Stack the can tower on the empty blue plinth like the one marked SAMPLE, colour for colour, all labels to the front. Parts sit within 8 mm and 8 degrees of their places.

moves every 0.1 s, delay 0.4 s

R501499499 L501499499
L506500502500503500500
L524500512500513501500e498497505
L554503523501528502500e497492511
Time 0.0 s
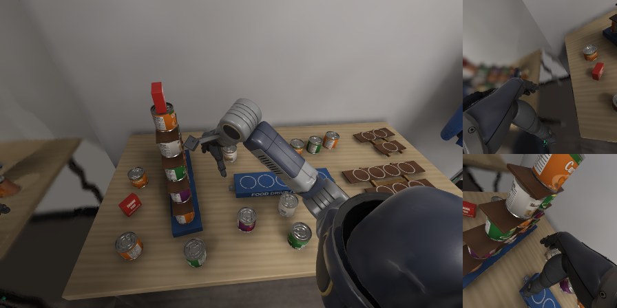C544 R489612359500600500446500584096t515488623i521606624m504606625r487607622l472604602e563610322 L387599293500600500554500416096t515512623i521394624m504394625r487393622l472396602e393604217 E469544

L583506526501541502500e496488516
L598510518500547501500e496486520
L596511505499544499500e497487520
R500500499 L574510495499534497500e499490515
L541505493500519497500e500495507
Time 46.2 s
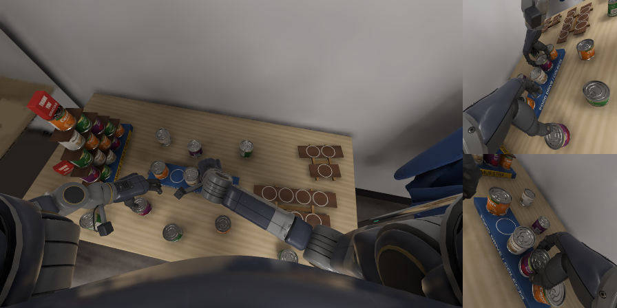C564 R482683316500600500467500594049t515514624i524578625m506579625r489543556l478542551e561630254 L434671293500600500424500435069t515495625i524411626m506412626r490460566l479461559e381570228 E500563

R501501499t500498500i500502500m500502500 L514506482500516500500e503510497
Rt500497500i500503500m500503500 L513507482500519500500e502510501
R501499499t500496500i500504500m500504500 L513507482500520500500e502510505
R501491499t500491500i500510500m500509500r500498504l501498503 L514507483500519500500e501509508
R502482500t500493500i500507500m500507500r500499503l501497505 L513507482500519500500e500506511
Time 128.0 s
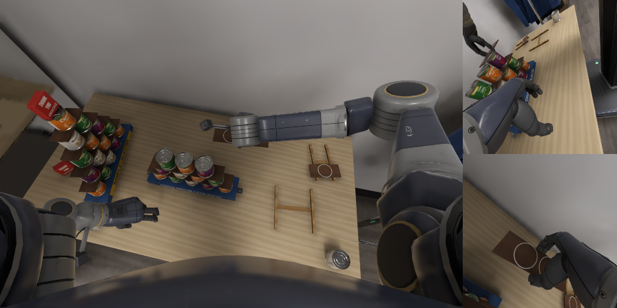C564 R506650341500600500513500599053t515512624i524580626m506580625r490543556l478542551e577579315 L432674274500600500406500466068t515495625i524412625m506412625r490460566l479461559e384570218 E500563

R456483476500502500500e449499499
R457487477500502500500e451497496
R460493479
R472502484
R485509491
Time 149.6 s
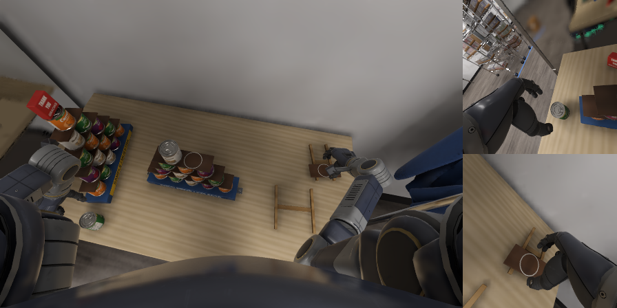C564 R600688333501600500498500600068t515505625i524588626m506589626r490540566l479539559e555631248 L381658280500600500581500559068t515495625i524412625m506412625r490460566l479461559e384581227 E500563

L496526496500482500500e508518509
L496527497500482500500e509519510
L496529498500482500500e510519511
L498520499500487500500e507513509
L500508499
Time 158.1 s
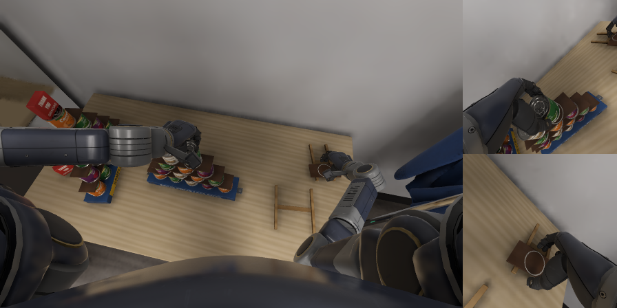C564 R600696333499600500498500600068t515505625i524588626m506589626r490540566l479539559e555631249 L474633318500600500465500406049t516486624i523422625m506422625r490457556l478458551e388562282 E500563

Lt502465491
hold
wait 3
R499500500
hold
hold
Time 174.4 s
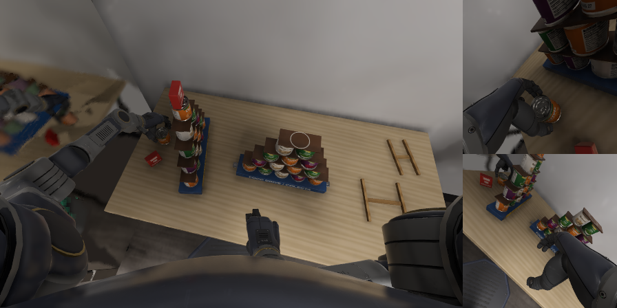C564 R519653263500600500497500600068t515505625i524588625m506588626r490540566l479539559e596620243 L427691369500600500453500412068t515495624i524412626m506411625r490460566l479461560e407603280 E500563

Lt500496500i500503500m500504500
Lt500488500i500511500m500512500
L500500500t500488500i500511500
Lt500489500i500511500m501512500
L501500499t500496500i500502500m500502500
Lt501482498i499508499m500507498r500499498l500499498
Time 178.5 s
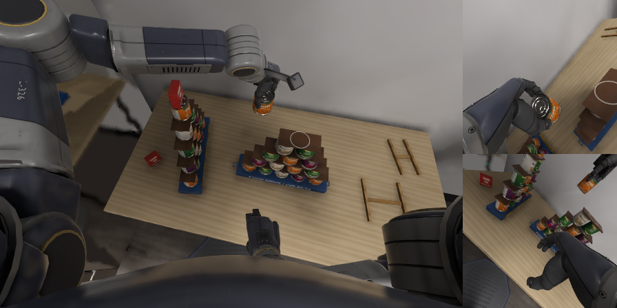C564 R519652263500600500497500600068t515505625i524588625m506588626r490540566l479539559e596620243 L530612349500600500448500414049t516486624i524421625m506422625r490457556l478458551e441547318 E500563

L524507477
L513512486
L505508495
hold
hold
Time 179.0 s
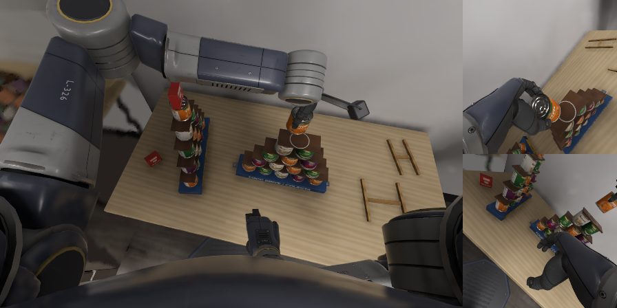C564 R519653263500600500497500600068t515505625i524588625m506588626r490540566l479539559e596620243 L552611332500600500448500415049t516486624i524421625m506422625r490457556l478458551e461548318 E500563

hold
L499499498
hold
L498499498
hold
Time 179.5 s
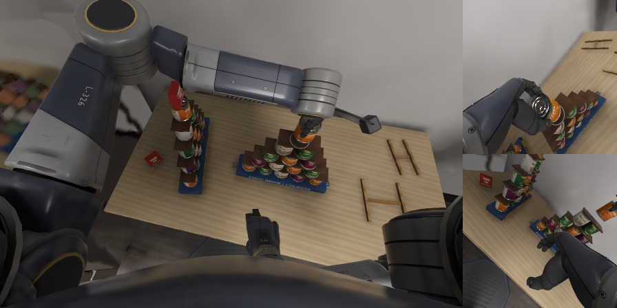C564 R519653263500600500497500600068t515505625i524588625m506588626r490540566l479539559e596620243 L555614330500600500448500414049t516486624i524421625m506422625r490457556l478458551e463549318 E500563

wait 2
L498503498501501500500i497519496
L497508497
L497510498
L497509499e501503500
L498506499e500501500
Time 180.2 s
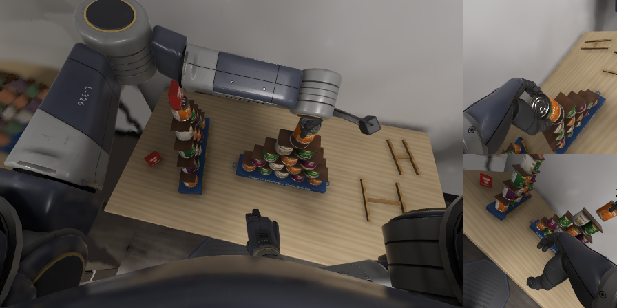C564 R519653263500600500497500600068t515505625i524588625m506588626r490540566l479539559e596620243 L554615330500600500448500415049t516486624i524421625m506422625r490457556l478458551e463550318 E500563

L499504498e500500500
Le500500500
hold
hold
L499502500t501482497i499510499m500509498
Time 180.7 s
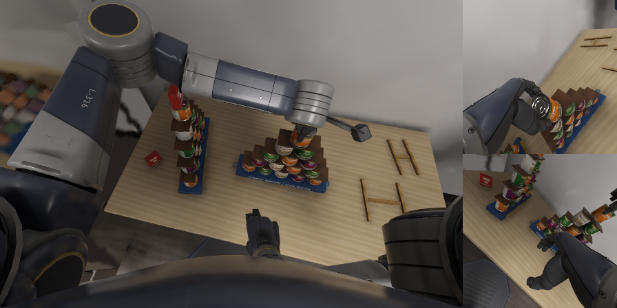C564 R519653263500600500497500600068t515505625i524588625m506588626r490540566l479539559e596620243 L554619329500600500447500415049t516486624i523421625m506422625r490457556l478458551e463551318 E500563

L499505500t500499500i500501500m500501500
Lt500501500i500498500m500499500
Lt500502500i500497500m500497500
Lt500502500i500496500m500496500
L499499498t500508500i500492500m500492500r500501502l500501501
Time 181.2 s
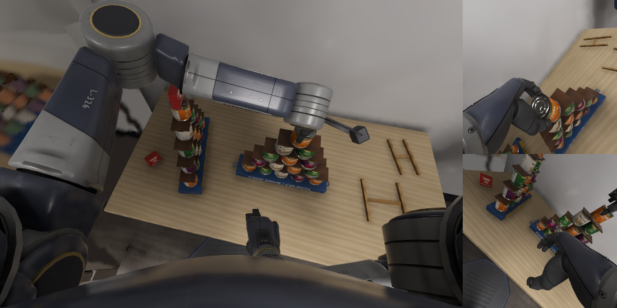C564 R519653263500600500497500600068t515505625i524588625m506588626r490540566l479539559e596620243 L554621329500600501447500415051t516487624i523421625m506422625r490457556l478458551e463552318 E500563

L499490498i500492500m500491500r501503503l501503503
L498479499t499505500i500496500m500495500r500502506l500501504
L495466499t499501500r500501504l500501503
L491456498500501500500r500500503l500499504e488476499
L481453497t500499500r500499504l501501504e479471498
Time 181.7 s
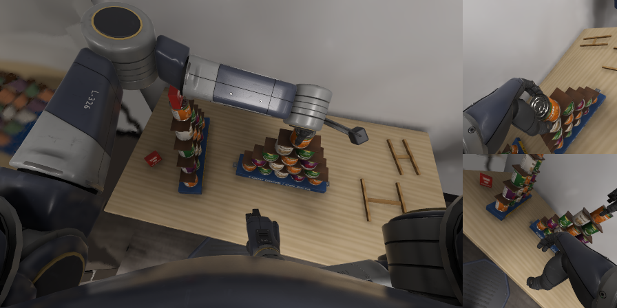C564 R519653263500600500497500600068t515505625i524588625m506588626r490540566l479539559e596620243 L554620329500600500447500415067t516494624i524412626m506413625r490459557l478459552e463551318 E500563

L470456496500501500500l501501504e468475498
L458467494500502500500r500500502e456482497
L450481494500503500500r500500502e449487494
L445495494499503501500r500501501e444495491
L444504494499503501500e443502488
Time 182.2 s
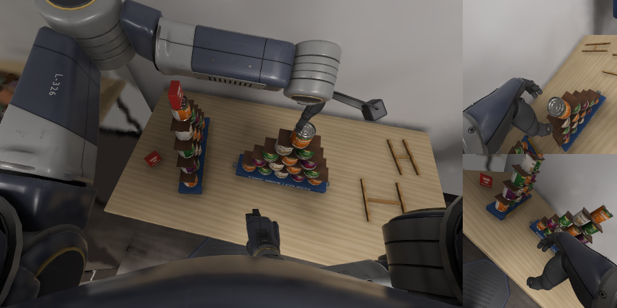C564 R519653263500600500497500600068t515505625i524588625m506588626r490540566l479539559e596620243 L546598328500600501446501416069t515495624i523411625m506412625r490459564l479461558e453540317 E500563

L445510494500502500500e442505483
L446514493500502500500e443508478
L446516493499503500500e445512472
L446515494500503500500e444513465
L446516495500502501500e447512459
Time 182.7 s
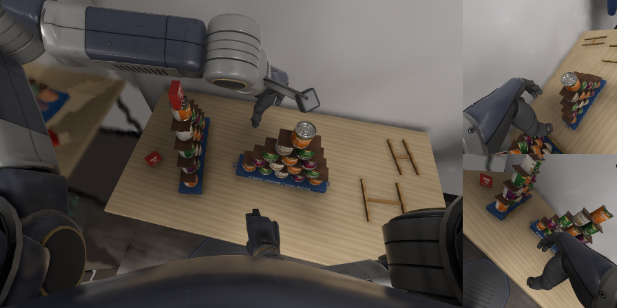C564 R519653263500600500497500600068t515505625i524588625m506588626r490540566l479539559e596620243 L517596325500600501442501418069t515495624i523411625m506412625r490460566l479461559e423537311 E500563

L447517496500502501500e452511453
L447518498500502500500e456511446
L447518500500502500500
L448519503499503500500
L449520506e479508448
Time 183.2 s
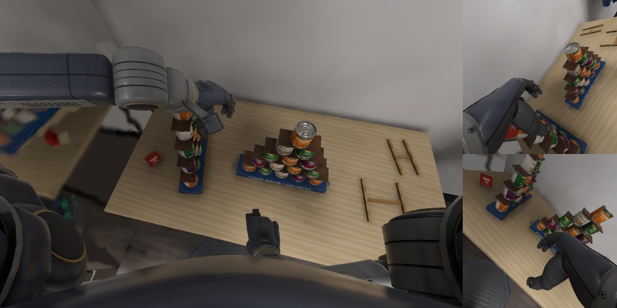C564 R519653264500600500497500600068t515505625i524588625m506588626r490540566l479539559e596620243 L488605321500600501438500421069t515495624i523411625m506412625r490460566l479461559e394543289 E500563

L450522509500502501500e485508455
L451523512501503501500e491511464
L453524516501503501500e493515472
L455526518500503501500e496522482
L458529520500503500500e499525491
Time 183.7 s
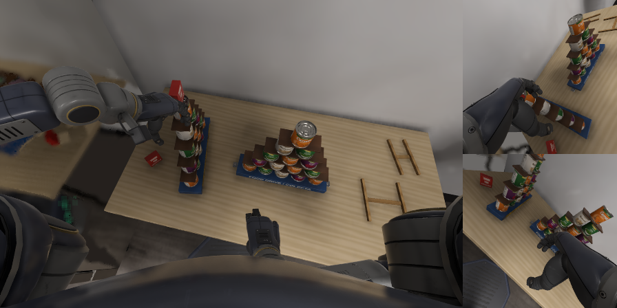C564 R519652264500600500497500600068t515505625i524588625m506588626r490540566l479539559e596620244 L460615324500600500435500424069t515495624i523411625m506412625r490460566l479461559e380549260 E500563

L461532521500503500500
L466537519500503501500
L471542516501503501500
L477546513501503501500e507533506
L481549510501503501500e509531508
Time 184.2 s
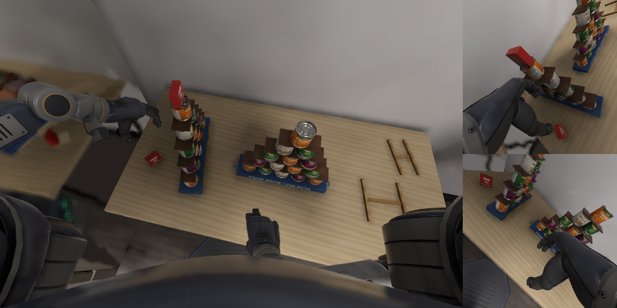C564 R519653264500600500497500600068t515505625i524588625m506588626r490540566l479539559e596620244 L435631334501600500432500427069t515495624i523411625m506412625r490460566l479461559e378562251 E500563

L486552508
L491553505500502501500
L495551503e516533508
L498547501e516528507
L499537500e513522505
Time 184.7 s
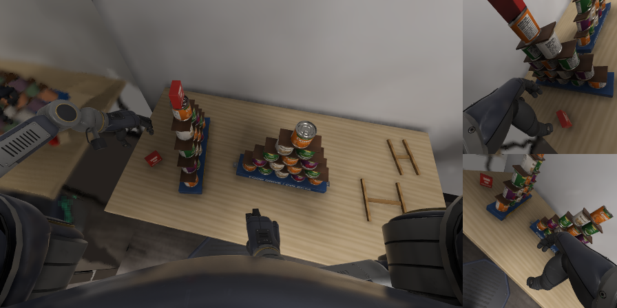C564 R519653264500600500497500600068t515505625i524588625m506588626r490540566l479539559e596620244 L423658340500600500428500430069t515495624i523411625m506412625r490460566l479461559e383581254 E500563

L500525499e510516504
L501512499e505507502
hold
hold
L500498499500501500500
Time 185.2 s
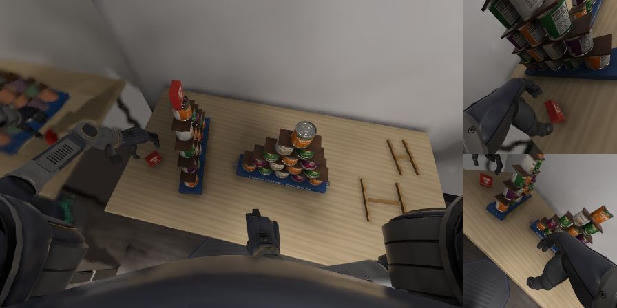C564 R519653264500600500497500600068t515505625i524588625m506588626r490540566l479539559e596620243 L421681341500600500427500431069t515495624i523411625m506412625r490460566l479461559e391595257 E500563

hold
hold
hold
hold
L501499500
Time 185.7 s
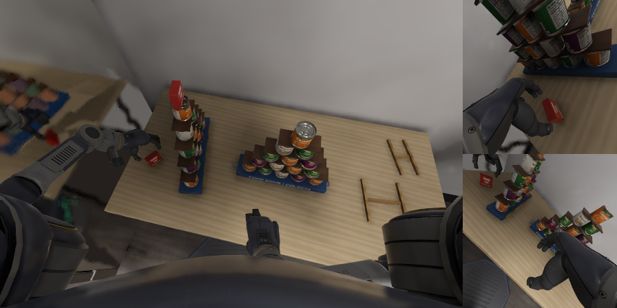C564 R519653264500600500497500600068t515505625i524588625m506588626r490540566l479539559e596620243 L421682341500600500427500432069t515495624i523411625m506412625r490460566l479461559e391596258 E500563

L502499501
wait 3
L501507497
L501515496501499500500
L501519497
L501518498
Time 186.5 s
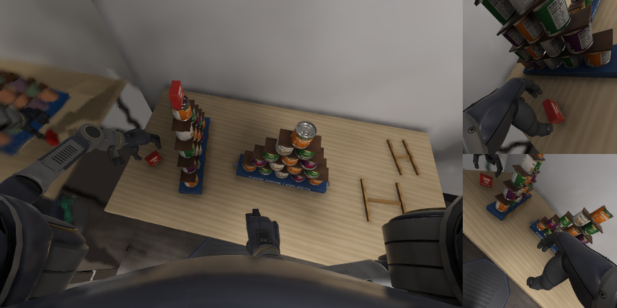C564 R519653264500600500497500600068t515505625i524588625m506588626r490540566l479539559e596620243 L421682342500600500427500432069t515495624i523411625m506412625r490460566l479461559e391596258 E500563

L502514499
L501509499
L500504499
hold
hold
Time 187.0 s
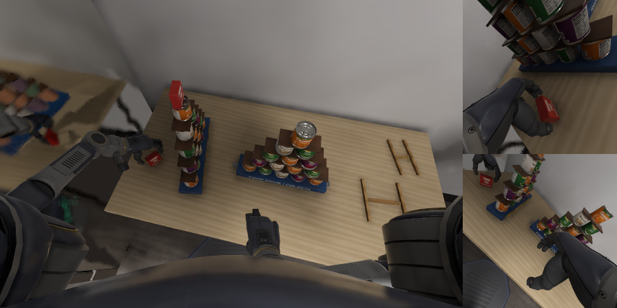C564 R519653264500600500497500600068t515505625i524588625m506588626r490540566l479539559e596620244 L421691341500600501427500431069t515495624i523411625m506412625r490460566l479461559e395602258 E500563

L500500499t500496500i500504500m500504500
Lt500488500i500512500m500512500
L501500500t500488500m500512500
Lt500489500i500511500m500512500
Lt500495500i500502500m500502499
Lt501481498i499507499m500507498r500500498l500499498
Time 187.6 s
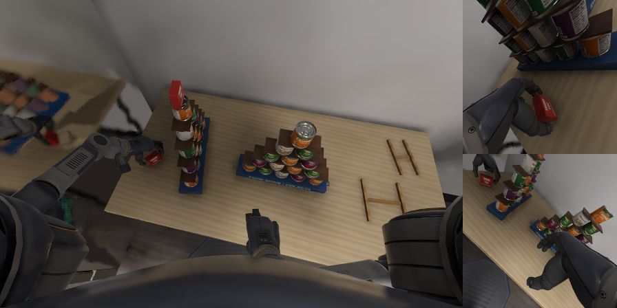C564 R519653264500600500497500600068t515505625i524588625m506588626r490540566l479539559e596620244 L421692341500600501427500431060t515491624i523416626m506416626r490460566l479461559e396603258 E500563

Lt502468493i499513498m500513496r500500497l501500497
L500498499t503465491i499516497m500516495
L500490499t503464490i499519496m500519494r500500497l501499497e493492500
L501479499r500500497l501500498
L501465499500502500500m499519495l500500498
L502454498500505500500r500500497l500500498e482474497
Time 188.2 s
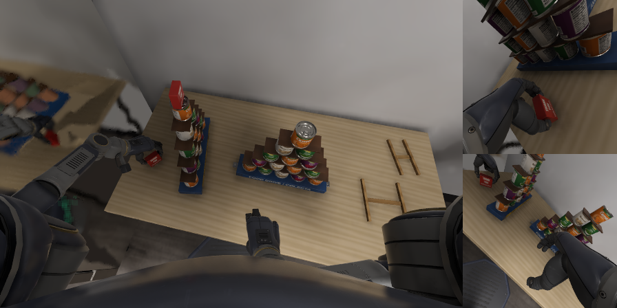C564 R519653264500600500497500600068t515505625i524588625m506588626r490540566l479539559e596620244 L421692341500600501427500431050t515486624i524421626m506421625r490460563l479461557e396603258 E500563

L503448497500509500500e482470499
L506446495500512500500r500499497l500499498e484470500
L509445493499513500500e486470500
L513446489499514500500e488471499
L519449485500514499500r499499499l500499499e490473498
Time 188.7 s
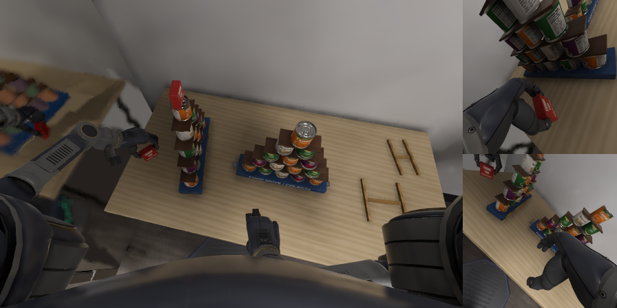C564 R519653264500600500497500600068t515505625i524588625m506588626r490540566l479539559e596620244 L422672340500600501422500437050t515486624i524422625m506421625r490460559l479460554e388591257 E500563

L524453482500514499500
L529458478500514500500
L533464474500514500500r500499499l500499499
L537470471499514500500e497483503
L541475470499514500500e498484507
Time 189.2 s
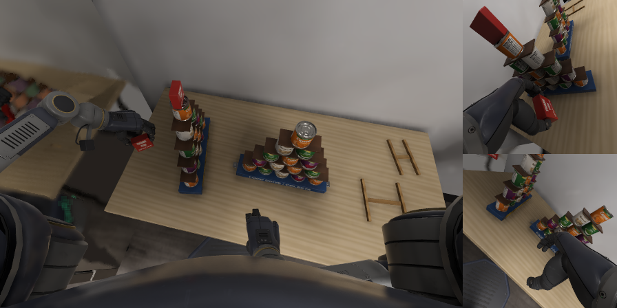C564 R519653264500600500497500600068t515505625i524588625m506588626r490540566l479539559e596620243 L430644334500600501409500459050t515486624i524422625m506421625r490459557l478459552e381575255 E500563

L545478473500514500500e501487515
L548479478500514499500e504492523
L550480483500514499500e508491533
L552482486499514500500
L553482491500514500500
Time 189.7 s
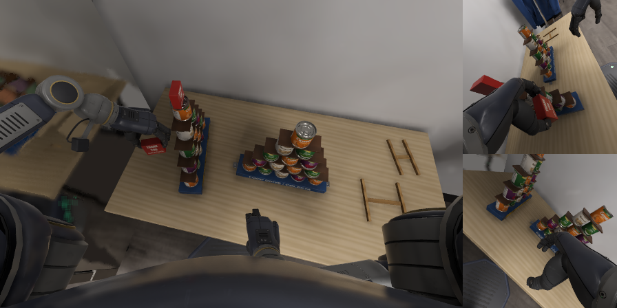C564 R519653264500600500497500600068t515505625i524588625m506588626r490540566l479539559e596620244 L451629320499600501401499485050t515486624i524422625m506421625r490458556l478458551e380567258 E500563

L554483496500513500500e525493551
L554484500500511500500e532492552
L554485502500508499500e537494548
L553486505500505499500e539493543
L553487508e541489539
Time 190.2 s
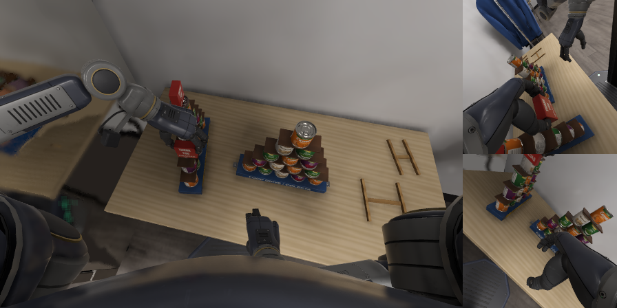C564 R519653264500600500497500600068t515505625i524588625m506588626r490540566l479539559e596620243 L479619315499600501401499511050t515486624i524422625m506421625r490458556l478458551e388562282 E500563

L554487509e544489535
L554486509e547492531
L553487509e549494526
L553487509e548492521
L553487510e550492517
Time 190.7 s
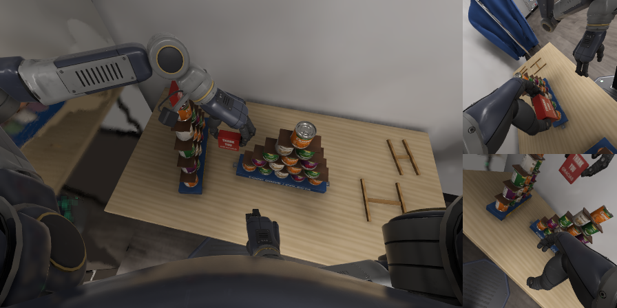C564 R519653263500600500497500600068t515505625i524588625m506588626r490540566l479539559e596620243 L508611319500600500402500520050t515486624i524422625m506421625r490458556l478458551e410557306 E500563

L552487509e551495513
L550487508e551497509
L546489508e548497505
L535491506e535495501
L523493503e525498500
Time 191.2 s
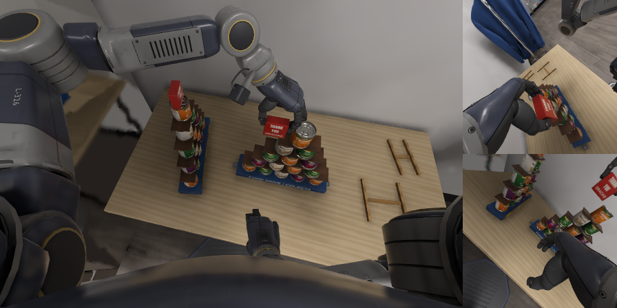C564 R519653263500600500497500600068t515505625i524588625m506588626r490540566l479539559e596620243 L537604326500600500402500519050t515486624i524422625m506421625r490458556l478458551e437553317 E500563

L510496501e513500500
hold
L498500499
hold
hold
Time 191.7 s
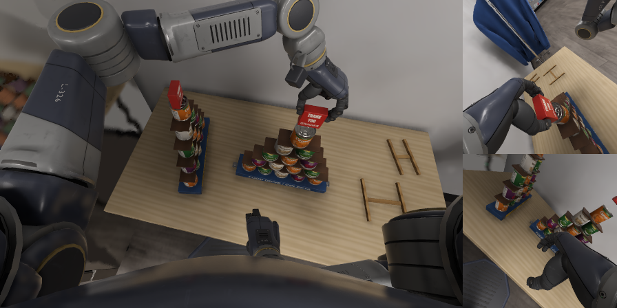C564 R519653263499600500497500600068t515505625i524588625m506588626r490540566l479539559e595620243 L554601329500600500402500520050t515486624i524422625m506421625r490458556l478458551e454551319 E500563

hold
hold
L498500499
hold
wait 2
L500504499
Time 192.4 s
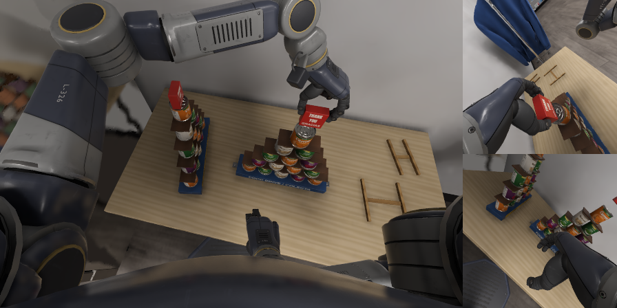C564 R519653263500600500497500600068t515505625i524588625m506588626r490540566l479539559e596620243 L554601329500600500402500519050t515486624i524422625m506421625r490458556l478458551e454551319 E500563

L500508499
L500510499
L500509499
L499508499
L499505499
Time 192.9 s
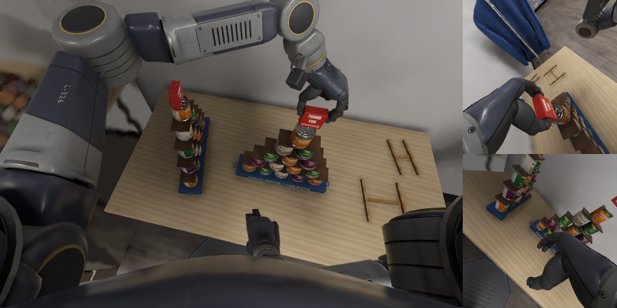C564 R519653263500600500497500600068t515505625i524588625m506588626r490540566l479539559e596620243 L554603329500600500402500519050t515486624i524422625m506421625r490458556l478458551e454553319 E500563

L499502499
hold
hold
L499503499t503473495i498514498m500514497r500499500
L499505499t501491499i499505499m500505499
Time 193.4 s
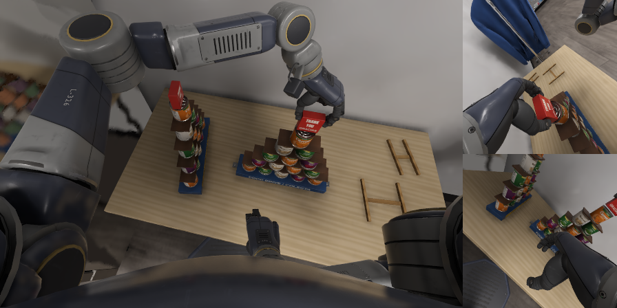C564 R519653263500600500497500600068t515505625i524588625m506588626r490540566l479539559e596620243 L555606329500600500402500519050t515486624i524422625m506421625r490458556l478458551e454555319 E500563

L499504499t500501500i500499500m500499500r500501500
Lt500502500i501498500m500498500r500501500
Lt500502500i500497500m500496500
L499499499t500503500i500496500m500496500
L499492499t499509500i500490500m500491500r500500503l500502504
L499484497t499506500i500493500m500494500r500501503l500501503
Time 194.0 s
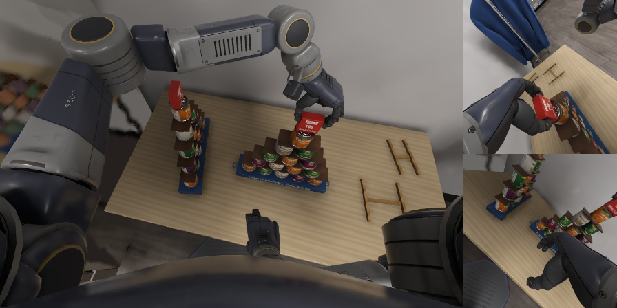C564 R519653263500600500497500600068t515505625i524588625m506588626r490540566l479539559e596620243 L555608330500600500402500519053t516489624i524420625m506420625r490458556l478458551e455556319 E500563

L499475493i500496500r500501507l501502506e498483499
Re500501500 L499468488l500500503
L500463481t500499500l500500503
L500461476r500500502l500500502
L499465475r500500502
